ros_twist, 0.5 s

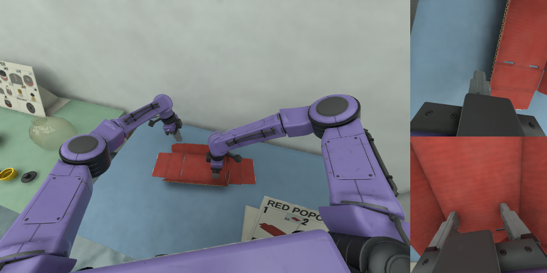R 444 -108 15, 0 -1 -100, 98 -22 0, 80. L 611 58 64, -16 -20 -97, -97 22 11, 0. Base. Head -8 52. Camera 126 -11 685, 61 -9 -79, -14 -99 0

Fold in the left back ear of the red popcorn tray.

right_twist: {linear: {x: -0.001, y: -0.001, z: -0.005}, angular: {x: 0.00, y: 0.00, z: 0.00}}
right_gripper: {position: 0.080}
left_twist: {linear: {x: -0.002, y: 0.000, z: -0.002}, angular: {x: 0.00, y: 0.00, z: 0.00}}
left_gripper: {position: 0.000}
cmd_vel: {linear: {x: 0.000, y: 0.000}, angular: {z: 0.000}}
head: {pan: 0.00, tilt: 0.00}
